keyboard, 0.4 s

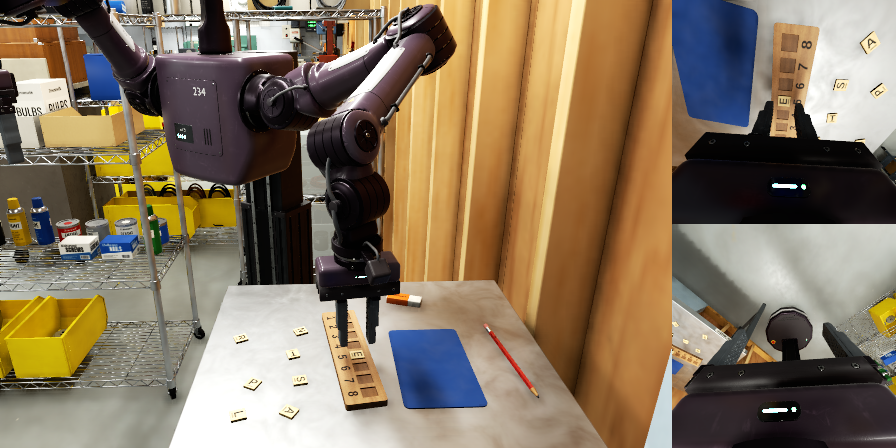R -529 171 766, 0 100 0, -82 0 58, 110. L 26 416 620, 0 100 0, -99 0 -16, 30. Camera 1361, 0 36 93, 100 1 0

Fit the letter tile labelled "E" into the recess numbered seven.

L> f14 s1
